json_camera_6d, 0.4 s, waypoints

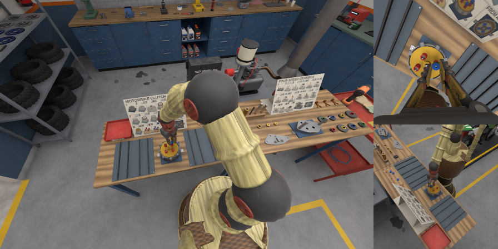R -101 113 895, 0 56 83, 69 -60 41, 21. Base. Camera 925, 0 -56 -83
{"arm": {"position": [-0.101, 0.113, 0.895], "rotation": [-0.723, -0.574, 0.384, 0.691, -0.599, 0.405], "gripper": 0.021}, "base": [0.000, 0.000, 0.000]}

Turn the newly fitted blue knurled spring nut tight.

{"arm": {"position": [-0.101, 0.113, 0.895], "rotation": [-0.721, -0.575, 0.386, 0.693, -0.597, 0.405], "gripper": 0.036}, "base": [0.000, 0.000, 0.000]}
